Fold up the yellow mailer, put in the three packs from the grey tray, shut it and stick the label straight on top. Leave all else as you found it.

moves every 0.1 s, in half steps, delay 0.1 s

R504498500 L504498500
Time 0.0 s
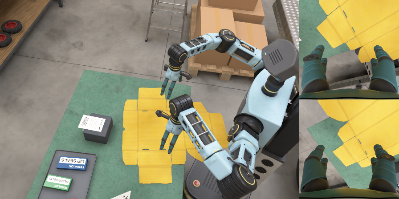C551 R544743466500600500450500414112t519434631i519566631m481566631r481434631e608701508 L541735387500600500550500586112t519566631i519434631m481434631r481566631e581692324

R504496500 L504496500
R504486500e498490498 L504486500e498488500
R502474502e498476498 L502474500e498474502
R502460502e498460498 L502458502e498458502
R504448502e500450498 L504446502e498450502
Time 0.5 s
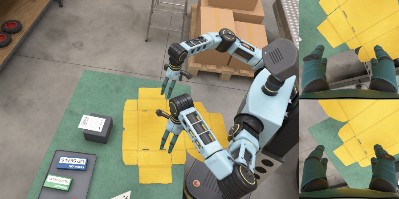C551 R544741466500600500450500414112t519434631i519566631m481566631r481434631e608699507 L541733387500600500550500586112t519566631i519434631m481434631r481566631e581690324

R504434500e500444496 L504434502e500442504
R504436500e500444496 L504436500e500442502
R504440500e498446496 L502442500e500444502
R502446500e498448498 L502446500e498448500
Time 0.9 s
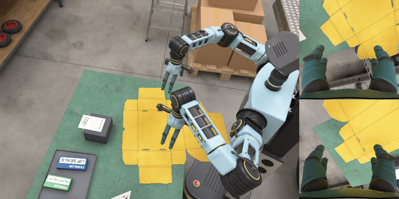C551 R544732466500600500450500414112t519434631i519566631m481566631r481434631e608690507 L541723387500600500550500586112t519566631i519434631m481434631r481566631e582681324

R502446500e498446498 L502446500e498446500
R502442500e498444498 L504440500e498444500
R504442500e500442498 L504440500e500442500
R504442500e500444498 L504442500e500444502
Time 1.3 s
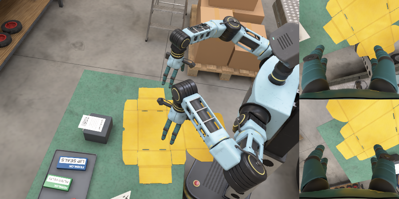C551 R544723466500600500450500414112t519434631i519566631m481566631r481434631e608681507 L540714387500600500550500586112t519566631i519434631m481434631r481566631e582672324

R504446502e500448498 L504448500e500446502
R504448502e498450498 L504448500e498448500
R504446502e498448498 L502446500e498446500
R504444500e498446498 L502442500e498444502
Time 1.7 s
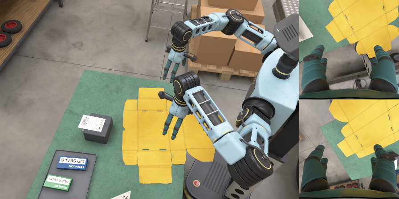C551 R544713466500600500450500414112t519434631i519566631m481566631r481434631e608672507 L541705387500600500550500586112t519566631i519434631m481434631r481566631e582663324

R504444500e498446498 L504446500e498446502
R504444500e498446498 L504444502e498446502
R504448500e498448498 L504448502e498448500
R502458502e498452500 L504456500e498450500
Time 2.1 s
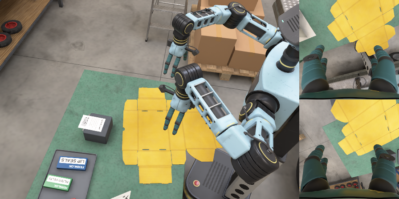C551 R544704466500600500450500414112t519434631i519566631m481566631r481434631e608663507 L541696387500600500550500586112t519566631i519434631m481434631r481566631e582654324

R502470502e498464500 L504470500e498464498
hold
hold
hold
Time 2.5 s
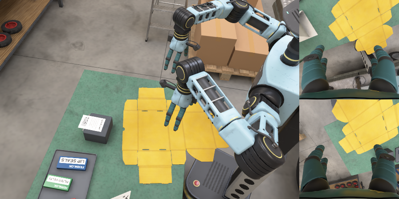C551 R544699466500600500450500414112t519434631i519566631m481566631r481434631e608656507 L541690387500600500550500586112t519566631i519434631m481434631r481566631e581647324

hold
B501499505
B505495517
B509491533
B514487548
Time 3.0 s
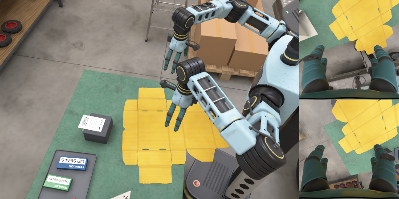C551 R543698465500600500451500413112t519434631i519566631m481566631r481434631e606656508 L541690386500600500549500587112t519566631i519434631m481434631r481566631e583647323

B517484560
B520482569
B521481574
B522480575
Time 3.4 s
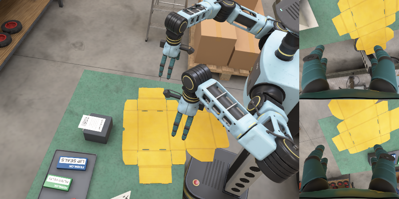C551 R534699456500600500466500406112t519434631i519566631m481566631r481434631e590656507 L545690377500600500534500594112t519566631i519434631m481434631r481566631e597647322

B521481572
B519483565
B515486555
B511489541
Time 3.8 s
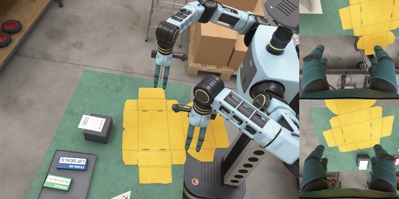C551 R526698441500600500486500401112t519434631i519566631m481566631r481434631e570656503 L553690367500600500514500599112t519566631i519434631m481434631r481566631e615647323

R506498501 B507493525
B503497510
hold
hold
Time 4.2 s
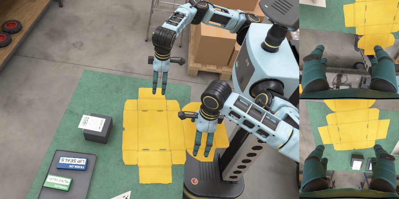C551 R524698435500600500494500400112t519434631i519566631m481566631r481434631e562656500 L556690363500600500506500600112t519566631i519434631m481434631r481566631e622647325

hold
hold
hold
E488495
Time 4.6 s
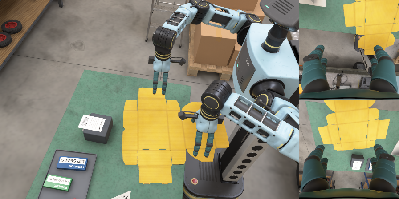C551 R524698435500600500494500400112t519434631i519566631m481566631r481434631e562656501 L557690363500600500506500600112t519566631i519434631m481434631r481566631e622647325

E461485
E430472
E410464
E412465
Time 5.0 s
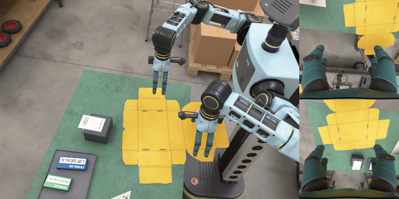C551 R524698435500600500494500400112t519434631i519566631m481566631r481434631e562656501 L557690363500600500506500600112t519566631i519434631m481434631r481566631e622647325

E436474
hold
hold
hold
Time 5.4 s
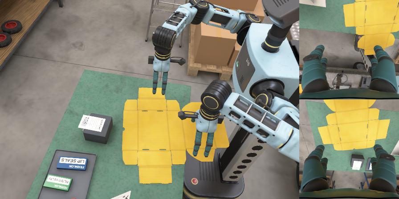C551 R524698435500600500494500400112t519434631i519566631m481566631r481434631e562656501 L556690363500600500506500600112t519566631i519434631m481434631r481566631e622647325

hold
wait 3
L504500504502502500500
L505504514506506496500
L506510528512514493500
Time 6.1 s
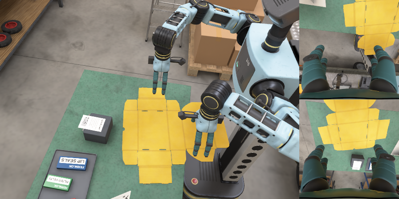C551 R524698435500600500494500400112t519434631i519566631m481566631r481434631e562656501 L557690363500600500506500600112t519566631i519434631m481434631r481566631e622647325

L507518546523524489500
L510522565533534486500e468520492
L517524581545542482500e462528492
L525522596557548481500
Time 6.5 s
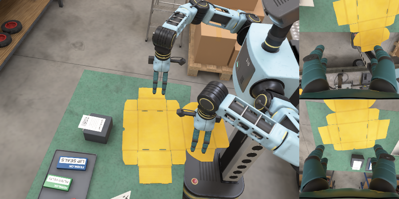C551 R524698435500600500494500400112t519434631i519566631m481566631r481434631e562656501 L557693370506599511517488598112t519566631i519434631m481434631r481566631e618649324

L530516606571552480500
L534506610585552481500
L536490610599550483500e465576486
L532470602611542488500e475592485
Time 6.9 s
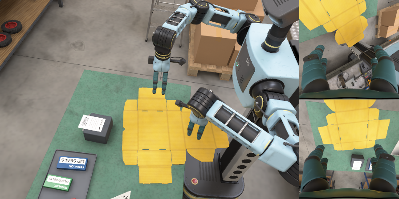C551 R524698435500600500494500400112t519434631i519566631m481566631r481434631e562656501 L562696387525588541540453578112t519566631i519434631m481434631r481566631e612655322

L523450589622528495500e491604485
L500424578640502500500e515620487
L458398564654460505500e546640493
L410384535651416488500e574642500
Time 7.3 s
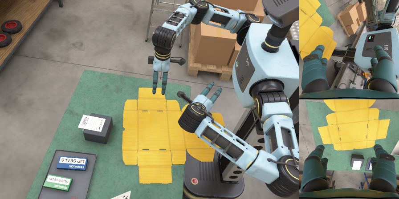C551 R524699435500600500494500400112t519434631i519566631m481566631r481434631e562656501 L566688404540545580548416523112t519566631i519434631m481434631r481566631e609671320

L364394492629386447500e588624509
L330432452604388388500e577588512
L316492432591412333500e555552511
L322568426594438295500e538528508
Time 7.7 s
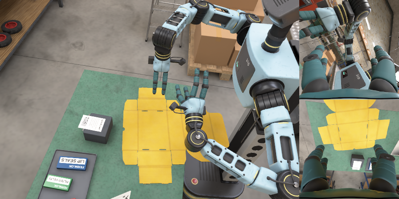C551 R524698435500600500494500400112t519434631i519566631m481566631r481434631e562656501 L546668406489469595530408474112t519566631i519434631m481434631r481566631e620691320

L353646436596456279500e526514505
L406706453595464275500
L466734470582468286500
L517724477563468309500e518504503
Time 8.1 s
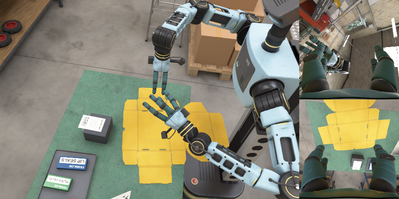C551 R524699435500600500494500400112t519434631i519566631m481566631r481434631e562656501 L517686394426481564449453428112t519566631i519434631m481434631r481566631e625693321

L550688473537470338500e512502503
L566644466515476367500e508504502
L576604462500484388500e502496498
L580574462495492404500e496494498
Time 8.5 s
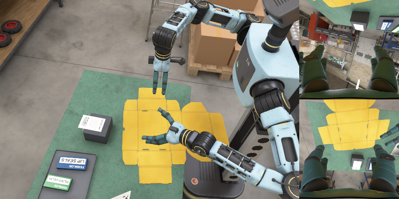C551 R524698435500600500494500400112t519434631i519566631m481566631r481434631e562656501 L522721389427542554456531416112t519566631i519434631m481434631r481566631e628694322

L584552467493496415500e496490496
L584534473494500428500e496490496
L581520478495502440500e498486496
L571510482497504450500e498490496
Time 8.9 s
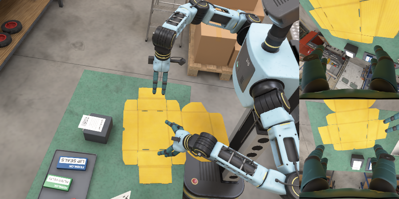C551 R524698435500600500494500400112t519434631i519566631m481566631r481434631e562656501 L536733383455574550480547414112t519566631i519434631m481434631r481566631e629694322

L559504487496504460500
L543500490496504470500
L526498495497504482500
hold
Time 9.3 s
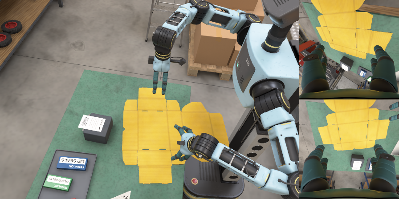C551 R524698435500600500494500400112t519434631i519566631m481566631r481434631e562656501 L547735380477584550492549413112t519566631i519434631m481434631r481566631e630693321

L506498500
hold
hold
hold
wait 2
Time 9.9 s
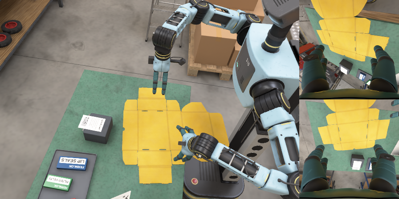C551 R524698435500600500494500400112t519434631i519566631m481566631r481434631e562656501 L549735380480585549492549413112t519566631i519434631m481434631r481566631e629693321

L502498504
L504496504
hold
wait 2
R509516515496498502500t500506500i500494500m500494500r500506500 L502508502t500494500i500506500m500506500r500494500
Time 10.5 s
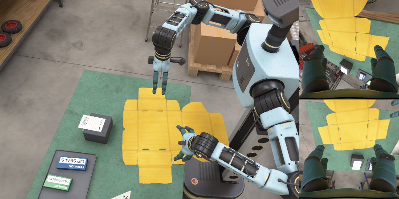C551 R524698435500600500494500400112t519434631i519566631m481566631r481434631e562656501 L549735380480585549492549413112t519566631i519434631m481434631r481566631e629693321

R516534529490498505500t500512500i500488500m500488500r500512500 L502518502t500488500i500512500m500512500r500488500e500508502
R526552543486496507500t500511500i500489500m500489500r500511500 L504526502t500488500i500512500m500512500r500488500e500516506
R529558552482496507500t500511500i500489500m500489500r500511500 L504528504t500489500i500511500m500511500r500489500e500516506
R533564556480494507500t500511500i500489500m500489500r500511500 L504530502t500489500i500511500m500511500r500489500e500510504
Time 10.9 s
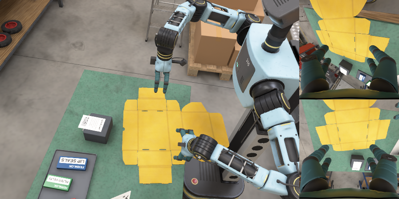C551 R526704439497600495496495400093t519446631i519555632m481555632r481445632e562658509 L549738380480585550492549413092t519554631i519445631m481445631r481555631e630694322

R533566556480494507500t500511500i500489500m500489500r500511500 L504532502t500489500i500511500m500511500r500489500
R533568554482494507500t500511500i500490500m500490500r500510500 L502534500t500489500i500511500m500511500r500489500
R533568554482494507500t500511500i500490500m500490500r500510500 L502536502t500489500i500511500m500511500r500489500
R533568554482494507500t500511500i500489500m500489500r500511500 L502536500t500489500i500511500m500511500r500489500
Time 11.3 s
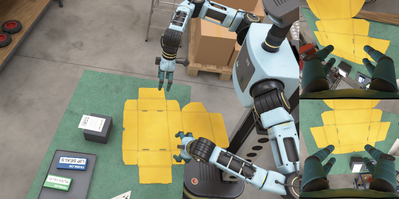C551 R531716448493598483499483401067t519460631i519543632m481543632r481457632e564665526 L549743380480585550492549413066t519540631i519458631m481458631r481542631e630696322

R533568556480494507500t500510499i500489499m500489499r500511499 L502538500t500490500i500511500m500511500r500489500
R533568556480494507500t500505499i500490499m500490499r500510499 L504538502t500495500i500505500m500505500r500495500
R533570556480494507500t500503500i500495500m500495500r500505500e552538581 L504538502t500497500i500505500m500505500r500495500
R531570556482494507500t500503500i500496500m500496500r500504500e560538577 L504536502t500496499i500505499m500505499r500495499
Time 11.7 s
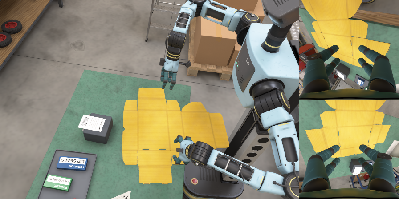C551 R536727457489595471504472404044t519470631i519531631m481531631r481469631e570673542 L549750380480585550492549413046t519530631i519468632m481468632r481532632e630696322

R531568556482494507500t500509499i500488498m500488498r500512498e564534574 L502536500t500492498i500512497m500512497r500488497
R531568556482494507500t500501500i500499500m500499500r500501500 L502532500t500500499i500502500m500502500r500498500
R531570554482496507500t500498500 L502532500t500503500
R529572550482496507500 L502530500t500504501r500504501
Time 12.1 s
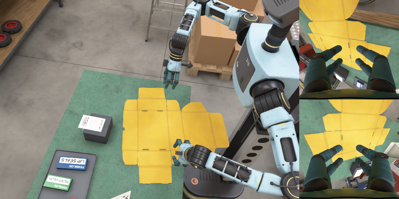C551 R541739465486591461509462408034t519475631i519525631m481525631r481475631e580679554 L549756380481585550492549413035t519526630i519475630m481475630r481525630e629695322

R527576546484496505500 L504528500
R524578539486496505500 L502526500
R518578531490496503500 L502524500e484490497
R513574521492498504500 L502522500
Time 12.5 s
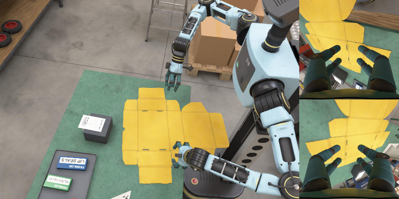C551 R545752473484586452512453412040t519472631i519528631m481528631r481472631e591685562 L549761380480585550492549413040t519528631i519472631m481472631r481528631e627695322

R509568513 L502522500
R504560506 L502520500
R504548504 L502516500
R502532502 L502510500
